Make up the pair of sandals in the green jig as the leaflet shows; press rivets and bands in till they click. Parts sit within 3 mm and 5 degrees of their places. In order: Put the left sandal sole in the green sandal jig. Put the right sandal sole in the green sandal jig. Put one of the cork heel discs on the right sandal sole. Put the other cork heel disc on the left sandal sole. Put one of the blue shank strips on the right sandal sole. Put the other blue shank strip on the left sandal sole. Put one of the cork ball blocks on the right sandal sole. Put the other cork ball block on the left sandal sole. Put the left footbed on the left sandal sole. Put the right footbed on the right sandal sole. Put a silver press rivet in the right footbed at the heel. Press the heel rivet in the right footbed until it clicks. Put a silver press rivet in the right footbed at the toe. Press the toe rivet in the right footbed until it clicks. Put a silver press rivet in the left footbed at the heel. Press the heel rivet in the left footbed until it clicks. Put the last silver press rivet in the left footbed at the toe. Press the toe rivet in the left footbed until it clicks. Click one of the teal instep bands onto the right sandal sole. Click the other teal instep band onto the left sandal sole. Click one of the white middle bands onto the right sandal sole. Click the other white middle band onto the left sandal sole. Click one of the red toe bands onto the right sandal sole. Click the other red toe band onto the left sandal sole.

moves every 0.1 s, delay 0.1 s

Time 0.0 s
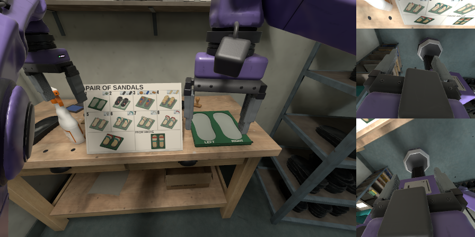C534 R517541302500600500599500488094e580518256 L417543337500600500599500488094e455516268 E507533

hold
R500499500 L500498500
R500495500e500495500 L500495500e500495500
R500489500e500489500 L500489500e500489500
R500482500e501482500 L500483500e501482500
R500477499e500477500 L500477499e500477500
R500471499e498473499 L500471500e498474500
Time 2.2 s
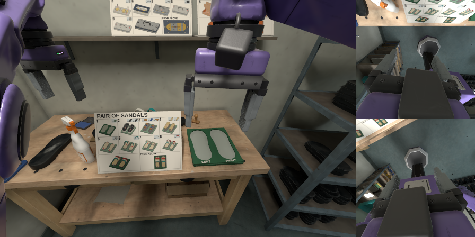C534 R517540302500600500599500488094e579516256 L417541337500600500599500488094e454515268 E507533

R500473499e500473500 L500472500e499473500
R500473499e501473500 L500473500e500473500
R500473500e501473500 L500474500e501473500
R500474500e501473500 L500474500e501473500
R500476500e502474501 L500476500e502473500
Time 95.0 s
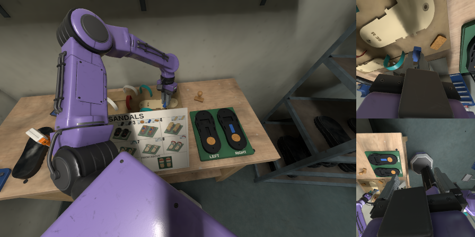C556 R604553273500600500531500405094e610527194 L486641369490596475590498456016e449537333 E534555

L563504464496480500500
L561504462496480500500
L560503460496480500500
L559503459496480500500
L558503457495481501500
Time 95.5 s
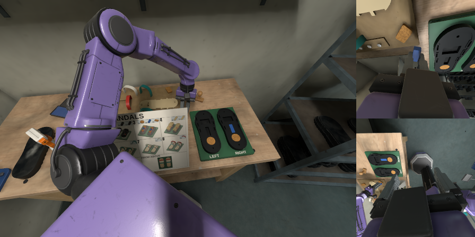C556 R604553273500600500531500405094e610527194 L511642354497595469599498484016e463537331 E534555

L556503458495481501500e532504494
L554504459495482501500e530506494
L547507465495484501500
L537510472496487501500
L523514482
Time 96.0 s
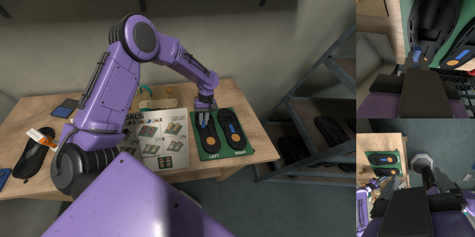C556 R604554273500600500531500405094e610527194 L533645338504593463600500509016e476539329 E534555

L512515491
L504512497
hold
hold
hold
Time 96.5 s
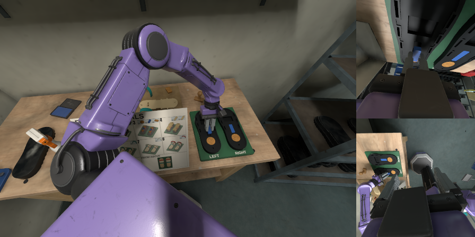C556 R604553273500600500531500405094e610527194 L538649335505592461599500514016e479542329 E534555

hold
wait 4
L500504499500499500500
L500509499
L499512499
L499511500
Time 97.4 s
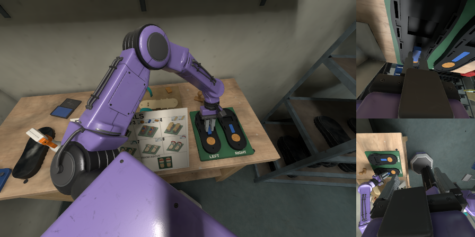C556 R604553273500600500531500405094e610527194 L538651335506592461599500515016e480543329 E534555

L500507500
hold
L500501500
hold
hold
L500500500500500500510
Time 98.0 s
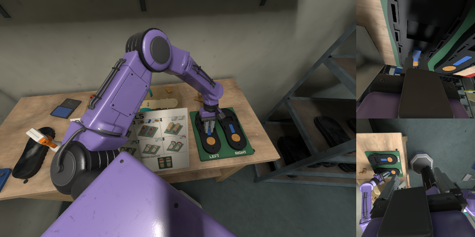C556 R604553273500600500531500405094e610527194 L538653335506592461599500515016e480545329 E534555

hold
hold
hold
L499495500
L499486501500499500500
L494477505501497501500
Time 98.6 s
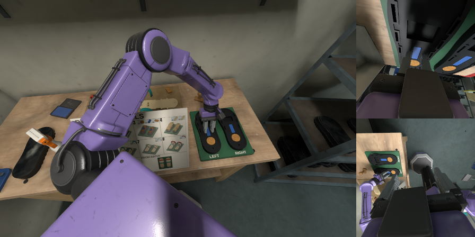C556 R604553273500600500531500405094e610527194 L538653335506592461599500515026e480544329 E534555

L485472511504493503500
L475473518506488505539
L467480524508484507500
L463486527509482507500
L461490528510482507500
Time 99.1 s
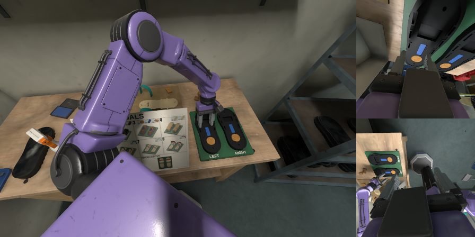C556 R604553273499600500531500405094e610527194 L530643341505595469596504529065e474533325 E534555

L461491529510482507500e486479489
L461491529510481506500
L461491529510481506500
L461491529511481505500
L461491528511481505500
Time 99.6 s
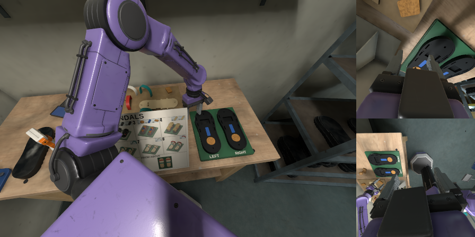C556 R604553273499600500531500405094e610527194 L513639353503599484584506554065e469524320 E534555

L463491528511482504500
L466494525510483503500
L471500521508486502500
L479507515506490501500
L488512509503494501500
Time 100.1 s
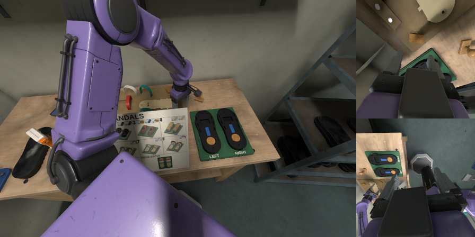C556 R604553273500600500531500405094e610527194 L499637363501600498568501574065e467520317 E534555

L495512504
hold
hold
hold
hold
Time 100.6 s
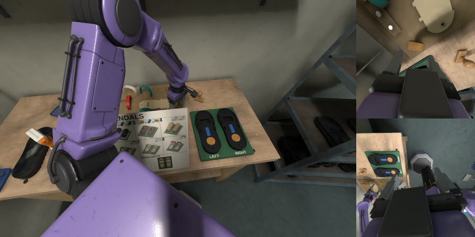C556 R604553273500600500531500405094e610527194 L497640365500600500565500576065e468522317 E534555

hold
hold
hold
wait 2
L500509500
L501518499
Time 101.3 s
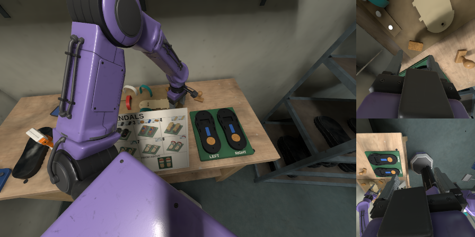C556 R604553273500600500531500405094e610527194 L497640365500600500565500576065e469522318 E534555

L501531499
L501537499
L500537500
L500532500
L500524500
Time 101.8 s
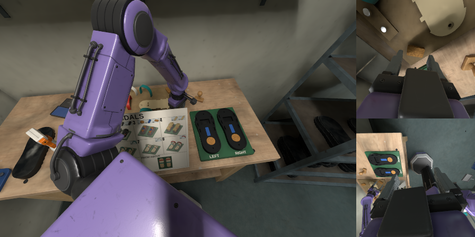C556 R604553273500600500531500405094e610527194 L497654364500600500565500576065e473530323 E534555

L500518499
L500511500
hold
hold
hold
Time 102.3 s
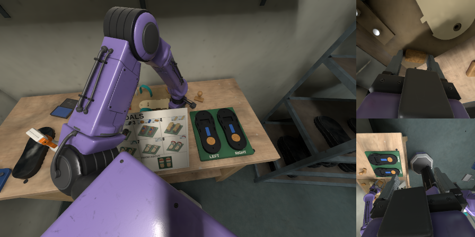C556 R604553273500600500531500405094e610527194 L497659364500600500565500576065e474533325 E534555

L500500500501501500494
hold
L500500500500500500494
hold
L500499500500500500494
hold
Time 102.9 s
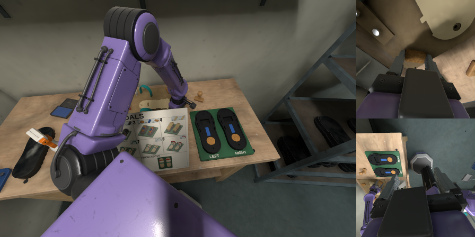C556 R604553273500600500531500405094e610527194 L497659364500600500565500576051e474533325 E534555

L500500499500500500494
Le496500502
L500500500500500500494
hold
hold
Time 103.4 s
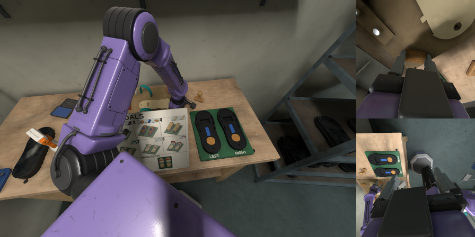C556 R604554273500600500531500405094e610527194 L497659364500600500565500576051e473533326 E534555

hold
hold
L500490499
L503480499500501500500
L516471498500505500500
L533470496500509500500
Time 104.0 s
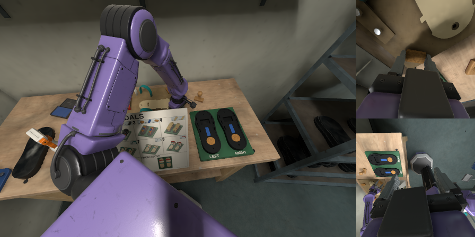C556 R604554273500600500531500405094e610527194 L498655364500600501566499575051e473530323 E534555

L550477493500514500500
L561486492500517500500
L567493491499519500500
L569496491499520500500
L569496491500520499500
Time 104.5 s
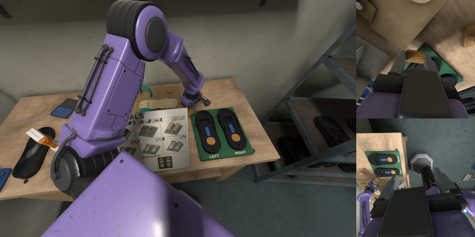C556 R604554273500600500531500405094e610527194 L519648362500600500580500559051e483532320 E534555

L568496491500520499500
L568496491500519499500
L568496491500519499500e528531498
L568497491500519499500e528535497
L565497491500519499500e527538496
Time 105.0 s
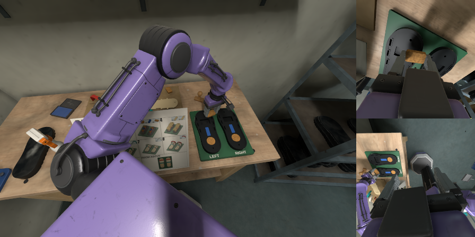C556 R604553273500600500531500405094e610527194 L548646359500600500594500535051e495543318 E534555

L556501493500516500500e525540494
L545505494501513500500
L528511496501508499500
L515514498
hold
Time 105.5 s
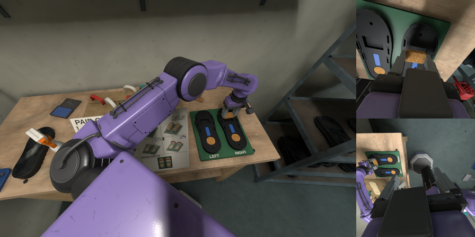C556 R604553273500600500531500405094e609527194 L568648356500600500599500515051e503557316 E534555

L500506500
L499502500500500500500
hold
hold
hold
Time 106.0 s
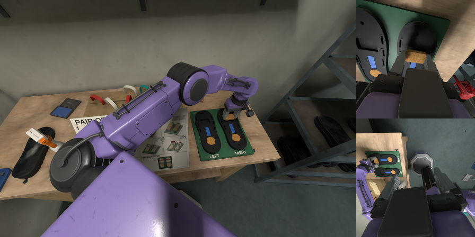C556 R604553273500600500531500405094e609527194 L568650356500600500599500515051e504558316 E534555

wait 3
L500504501
L500508501
L500511501
L500510500
hold
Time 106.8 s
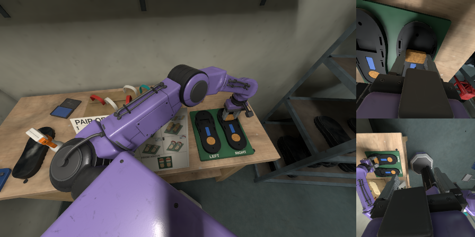C556 R604553273500600500531500405094e610527194 L568652356500600500599500515051e504560316 E534555

L500503500
hold
hold
hold
L500500500500500500510
L500500500500500500507
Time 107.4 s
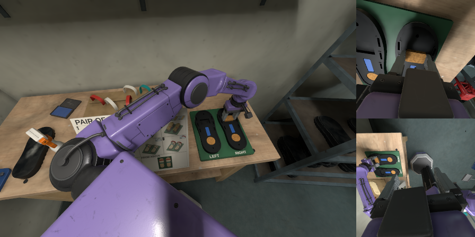C556 R604553273500600500531500405094e610527194 L568654356500600500599500515051e504561316 E534555

hold
hold
L499494500
L499485500
L497471502500499500500
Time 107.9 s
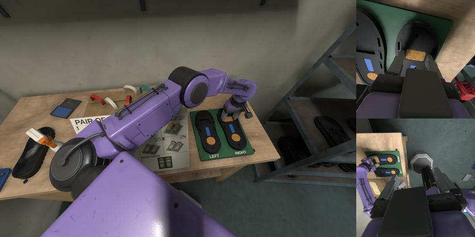C556 R604553273500600500531500405094e609527194 L568652356500600500599500515058e504560316 E534555

L493457505
L484451512500498501500
L471454521501497501500
L459466529501496501494
L451481536501495501500
